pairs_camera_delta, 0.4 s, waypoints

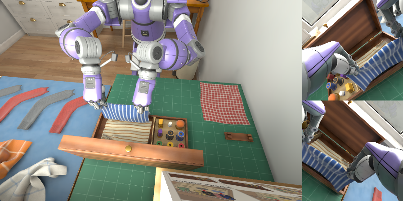R -195 19 571, 0 57 82, 0 82 -57, 0, tips 15 33 124, 22 44 124, 6 44 124, -10 43 56. L -39 33 568, 1 57 82, 21 -80 56, 0, tips 16 -38 127, 25 -49 125, 8 -49 127, -10 -43 56. Base. Camera 1379, 0 -59 -81

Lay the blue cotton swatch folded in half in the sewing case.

R: position x=-3 y=+32 z=+0 rotation rx=-2.0 ry=-0.2 rz=+0.1 grip=+1 thumb thumb_x=+1 thumb_y=+16 thumb_z=-5 index index_x=-1 index_y=-4 index_z=-2 middle middle_x=+0 middle_y=-5 middle_z=-3 ring ring_x=+0 ring_y=+0 ring_z=+0 | L: position x=-3 y=+31 z=-1 rotation rx=-1.7 ry=-0.4 rz=+0.4 grip=+1 thumb thumb_x=+1 thumb_y=-26 thumb_z=-9 index index_x=-4 index_y=+10 index_z=-4 middle middle_x=-3 middle_y=+11 middle_z=-5 ring ring_x=+0 ring_y=+0 ring_z=+0 | base forward=+0 left=+0 turn_left=+0.0
